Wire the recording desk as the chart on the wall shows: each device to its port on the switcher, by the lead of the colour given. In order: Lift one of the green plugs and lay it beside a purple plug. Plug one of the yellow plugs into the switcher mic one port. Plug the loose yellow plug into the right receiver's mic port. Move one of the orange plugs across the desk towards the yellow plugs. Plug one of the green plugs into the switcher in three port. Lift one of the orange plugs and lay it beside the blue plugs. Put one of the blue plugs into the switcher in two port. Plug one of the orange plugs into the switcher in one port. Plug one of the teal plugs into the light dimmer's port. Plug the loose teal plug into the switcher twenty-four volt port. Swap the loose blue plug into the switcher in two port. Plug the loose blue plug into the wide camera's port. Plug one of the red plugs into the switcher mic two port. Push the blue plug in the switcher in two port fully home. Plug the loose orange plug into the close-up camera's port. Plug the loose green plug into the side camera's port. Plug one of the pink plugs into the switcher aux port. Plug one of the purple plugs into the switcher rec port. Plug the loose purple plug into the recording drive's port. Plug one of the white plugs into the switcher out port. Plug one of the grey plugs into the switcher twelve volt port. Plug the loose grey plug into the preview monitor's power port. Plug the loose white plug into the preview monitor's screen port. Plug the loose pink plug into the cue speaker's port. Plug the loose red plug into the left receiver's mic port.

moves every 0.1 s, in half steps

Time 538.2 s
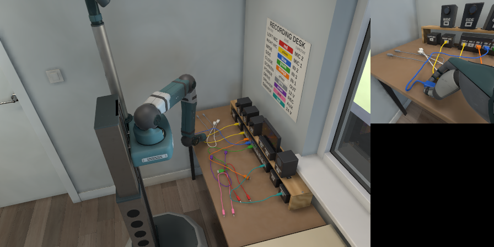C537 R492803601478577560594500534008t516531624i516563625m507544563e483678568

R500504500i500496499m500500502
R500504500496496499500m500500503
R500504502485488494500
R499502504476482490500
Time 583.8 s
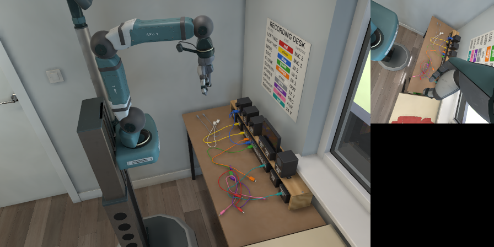C537 R505639480493580441521559578012t515528625i515566626m506543574e418590491

R507526497499502496500
R512556494500504490500
R516582491500506484500
R520596492501508480500
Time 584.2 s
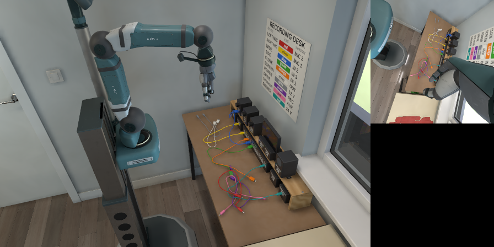C537 R507647479495581441525558577012t515528625i515566626m506543574e416590491

R520604492501508480500
R522606493501508480500
R523608491499508477500
R522606493499508477500
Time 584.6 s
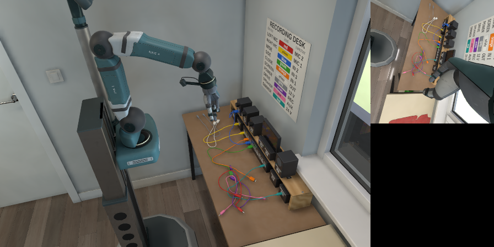C537 R512672477504581441540553575012t515528625i515566626m506543574e417590491

R522606495501508478500
R522608495501508478500
R522608493499506477500
R522606493499506477500
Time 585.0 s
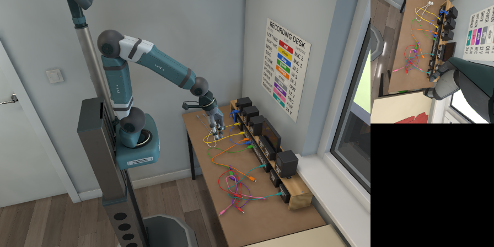C537 R517694475513579441552546572012t515528625i515566626m506543574e425589490

R522606493501506478500
R524608493501506478500
R524608493501506478500
R522608495501506478500
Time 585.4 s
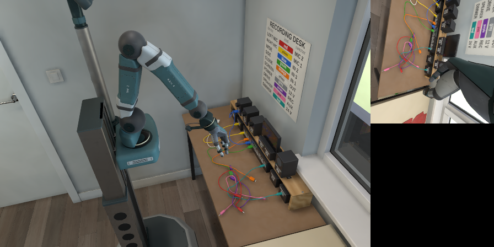C537 R522717472521577440562537569012t515528625i515566626m506543574e446592488

R522608495501506478500
R522610493501506478500
R522610493501506478500
R522610493501504478500
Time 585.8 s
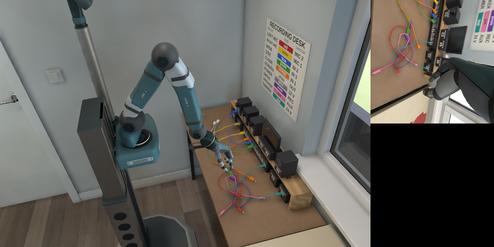C537 R527740471530574439570526566012t515528625i515566626m506543574e475605484

R522610493501504478500
R522608493501504478500
R522608493501504478500
R522610493501504478500
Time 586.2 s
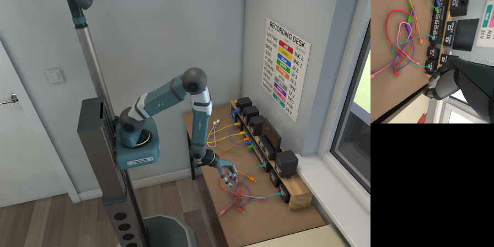C537 R532762469538569438576515563012t515528625i515566626m506543574e498631480

R522610493501504478500
R522608493501504478500
R518598494500504482500
R513588497501502486500
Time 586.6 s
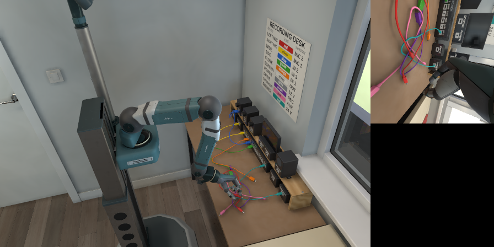C537 R537784467546563437579503561012t515528625i515566626m506543574e509660477

R508568500
R504548501
R500524502
R500508502
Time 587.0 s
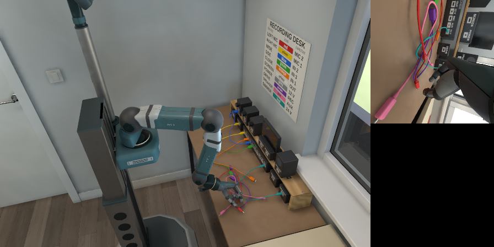C537 R538795466548561437580500560012t515528625i515566626m506543574e510672477

hold
hold
hold
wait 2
R508516492500502500500t500504499i500496499
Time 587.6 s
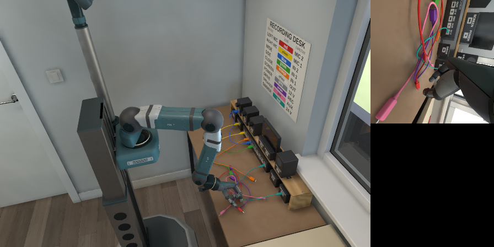C537 R538795466548562437580500561012t515528625i515566626m506543574e510672477

R514530485500504500500t501508498i501492498m500501498
R514534485t500503499i500497499m500501500
R509528490500502500500t500505499i500496499m500500499
R503522497t500497501i499503501m500500502
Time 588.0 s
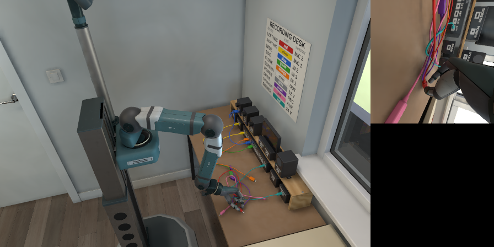C537 R541801464546562436581500559004t515533623i516561624m506544573e509678475

R500518500t500497501
R500512500t500496501
hold
hold
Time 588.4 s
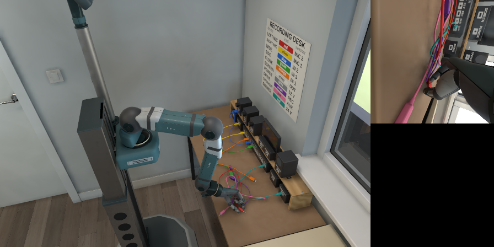C537 R541804463546562436581500559008t515530624i515563625m506544574e509681475

Rt500506500i500496500
Rt500506500
Ri501495500
Rt500503499i500497499
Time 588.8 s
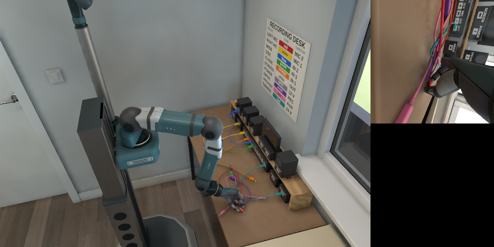C537 R541804463546562436581500559003t515534625i516560626m506544574e509681475

Rt501509497i501491497m500500498
Rt502515494i503485494m500500497
Rt502517494i503484494m500500497
Ri503483493m500500497
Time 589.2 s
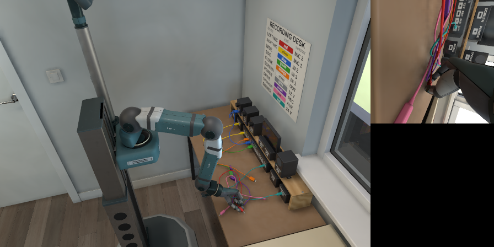C537 R541804463546562436581500559000t515537624i517559625m506544572e509681475

Rm500500497
Rm500500497
Rm500500497
hold
